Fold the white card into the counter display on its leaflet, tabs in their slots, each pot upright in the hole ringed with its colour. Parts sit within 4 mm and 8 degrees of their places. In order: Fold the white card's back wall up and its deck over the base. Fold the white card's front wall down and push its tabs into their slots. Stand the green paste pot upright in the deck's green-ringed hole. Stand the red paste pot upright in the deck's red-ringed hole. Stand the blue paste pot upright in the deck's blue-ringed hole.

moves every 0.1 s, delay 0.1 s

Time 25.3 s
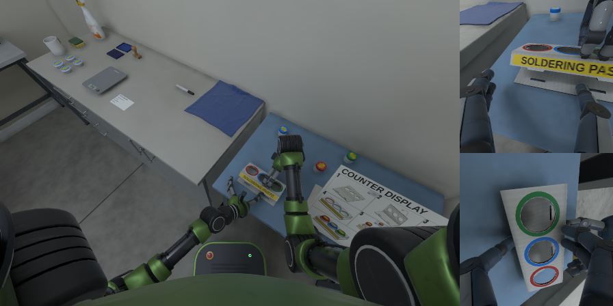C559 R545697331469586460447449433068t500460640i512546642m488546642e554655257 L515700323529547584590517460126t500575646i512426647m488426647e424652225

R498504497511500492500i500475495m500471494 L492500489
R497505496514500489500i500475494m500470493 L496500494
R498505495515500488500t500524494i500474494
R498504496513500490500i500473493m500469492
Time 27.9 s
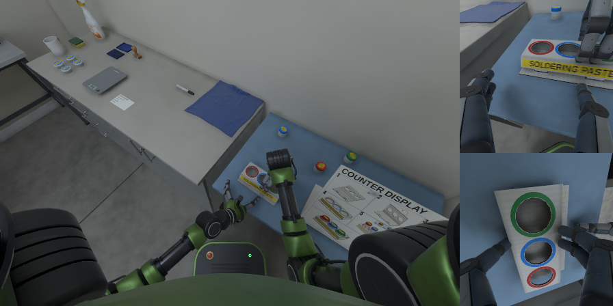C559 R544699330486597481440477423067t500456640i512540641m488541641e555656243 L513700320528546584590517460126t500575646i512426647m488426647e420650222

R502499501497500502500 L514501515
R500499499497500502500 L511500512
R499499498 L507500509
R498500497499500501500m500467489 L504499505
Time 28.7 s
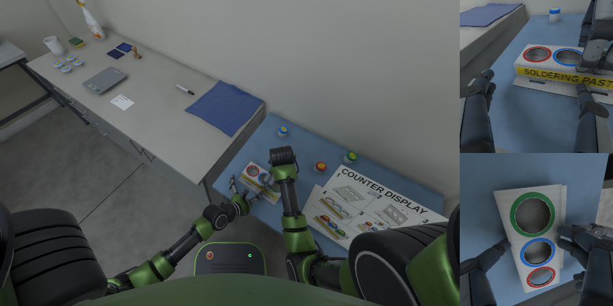C559 R545699331483596478441472424066t500456640i512539641m488540641e554656245 L518700326528546584590517460126t500575646i512426647m488426647e426653227

hold
Rt500532492
Lt500499499
Ri500473492
hold
Lt500499500
L500499499t500499501
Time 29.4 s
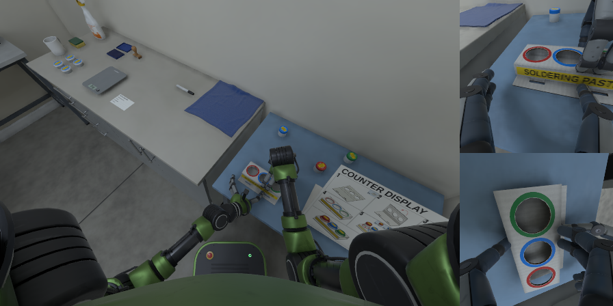C559 R545699331483596478441472424066t500456640i512540641m488540641e554656245 L518700326528546584590517460126t500575644i512426647m488426647e426653228

Ri500474492 L499499498
L497499496
L496499495
L496500495t500499501
L497501496
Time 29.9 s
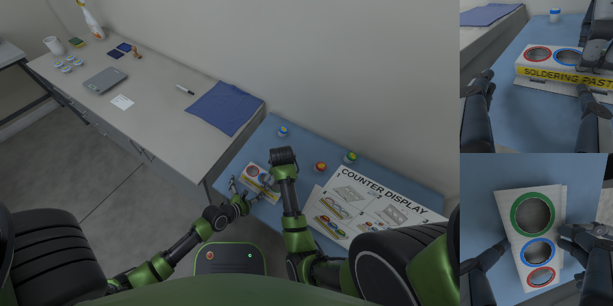C559 R545699331483596478441472424066t500456640i512540641m488540641e554656245 L518700325528546584590517461126t500575645i512426647m488426647e425652227

R500500499 L499503498
R500501499 L500507499
L500512499
R500501499 L499513499t500501500
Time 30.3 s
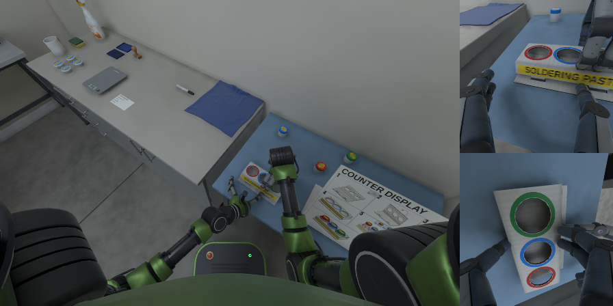C559 R545699331483596478441472424066t500456640i512540641m488540641e555656245 L517701324528545585590517461126t500574646i512426647m488426647e425652227

hold
hold
L499510500500500505500t500503499
Lt500503498
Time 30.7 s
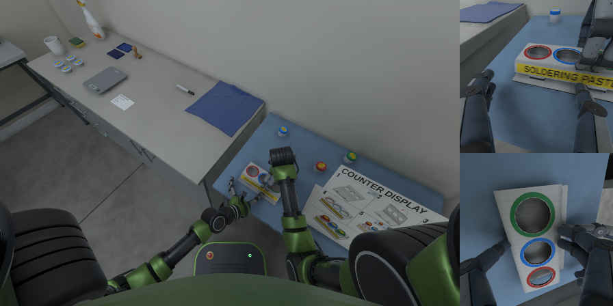C559 R545700331483596478441472424067t500456640i512540641m488540641e555656246 L518701324530545584591513461126t500573647i512426647m488426647e425652227

Lt500504498
hold
Lt500505498
hold
L499508500t500506497
Ri500475492 L499502500
Ri500475493 L499496500t500506497
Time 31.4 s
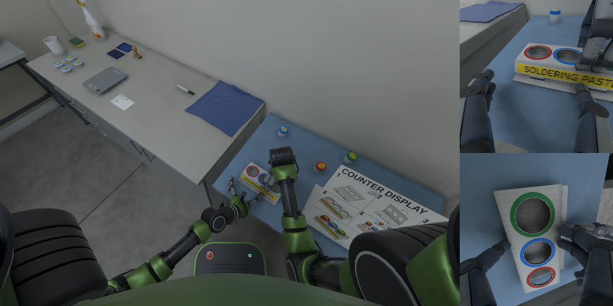C559 R545700331483596478441472424067t500456640i512540641m488540641e555656246 L518701324530545584591513461126t500573646i512426647m488426647e425652226

L499494499t500506497
L498495497
Lt500499501
L498499497t500497502
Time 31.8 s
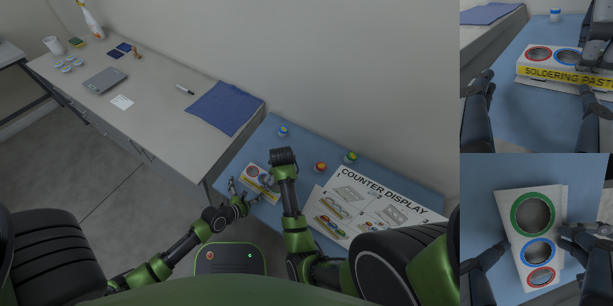C559 R545700330483596478441472424066t500456640i512540641m488540641e554656245 L517700324528546584590517461126t500579643i512426647m488426647e424652226

L498500498t500496502
L499503499
L500509499
L500515499
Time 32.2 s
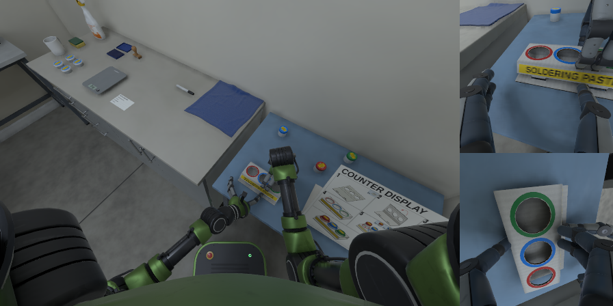C559 R545700331483596478441472424066t500456640i512540641m488540641e554656245 L516700323528546584590518461126t500575645i512426647m488426647e424652226

L499515499
hold
hold
hold
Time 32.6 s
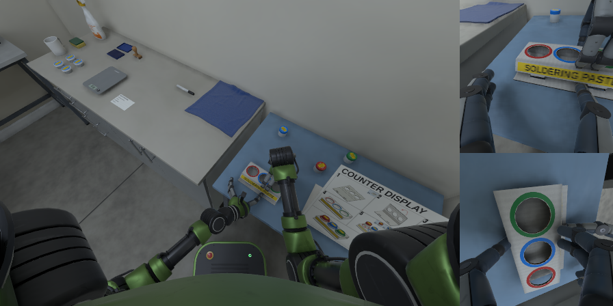C559 R545700331483596478441472424066t500456640i512540641m488540641e555656246 L517701324530545584591514461126t500574646i512426647m488426647e425652226

Lt500502499
Ri500476493 Lt500503499
hold
Lt500504499
hold
Rt500530497i500477498m500468494
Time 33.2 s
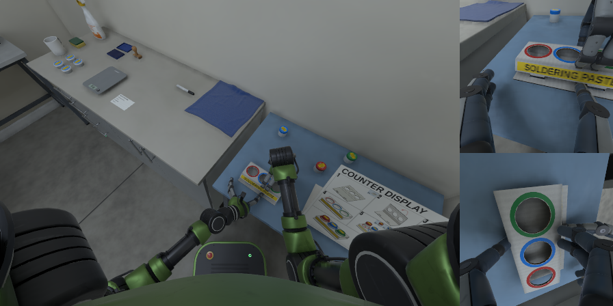C559 R545700331483596478441472424066t500456640i512540641m488540641e555656246 L517701324530545584591513460126t500573646i512426647m488426647e424652226

R499500498t500529498m500468495 Lt500505498
R498500498t500528498i500478499m500469495
R497500496t500528497m500470494
R497500495499500501500t500528497i500480497m500471494 Lt500505497
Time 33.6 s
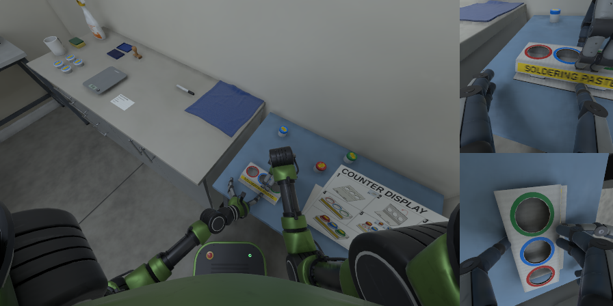C559 R545699331483596478441473424066t500455642i512538645m488538644e555656245 L517702324530545584591513461126t500574646i512426647m488426647e424652226

R496500495i500481497
R496501495498500501500i500483497m500474494 Lt500506497
R496501494i500485497m500475494
Ri500486497m500477494
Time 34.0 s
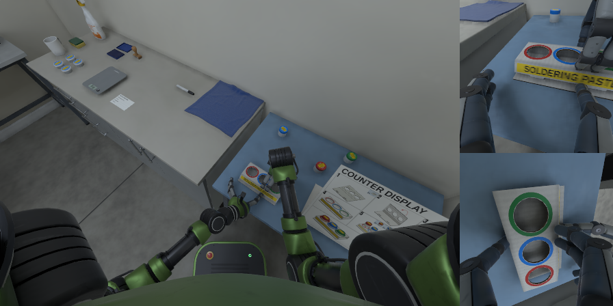C559 R544699330483596478441472424067t500452643i512536645m488536645e555656245 L517702324530545584591513460126t500574646i512426647m488426647e424652226

R496502495498500502500i500488497m500478494 Lt500506497
Rt500532496i500489497m500479494
Ri500490497m500480494 Lt500507497
Ri500491497m500481494
